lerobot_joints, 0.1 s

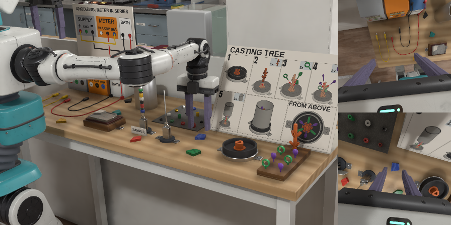R joints 115 83 -118 89 93 -88 -2, 401 -541 48, 0 1 -100, 12 -99 -1, 49. L joints 118 33 -80 92 -64 112 -114, 415 148 299, 0 0 -100, 0 -100 0, 128. Torso joints 362. Base. Camera -844 -1363 658, 75 56 -35, 58 -81 -6
{"right_j1.pos": 115.1, "right_j2.pos": 83.5, "right_j3.pos": -117.6, "right_j4.pos": 89.0, "right_j5.pos": 93.1, "right_j6.pos": -87.6, "right_j7.pos": -2.4, "right_grip.pos": 38, "left_j1.pos": 117.7, "left_j2.pos": 32.7, "left_j3.pos": -80.4, "left_j4.pos": 91.9, "left_j5.pos": -64.1, "left_j6.pos": 112.4, "left_j7.pos": -113.5, "left_grip.pos": 100, "t1.pos": 361.6, "forward.pos": 0.0, "left.pos": 0.0, "turn_left.pos": 0.0}

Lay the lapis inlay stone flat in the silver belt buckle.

{"right_j1.pos": 114.5, "right_j2.pos": 83.4, "right_j3.pos": -117.8, "right_j4.pos": 88.7, "right_j5.pos": 92.8, "right_j6.pos": -86.8, "right_j7.pos": -2.4, "right_grip.pos": 38, "left_j1.pos": 117.7, "left_j2.pos": 32.6, "left_j3.pos": -80.5, "left_j4.pos": 91.9, "left_j5.pos": -64.1, "left_j6.pos": 112.4, "left_j7.pos": -113.5, "left_grip.pos": 100, "t1.pos": 361.6, "forward.pos": 0.0, "left.pos": 0.0, "turn_left.pos": 0.0}
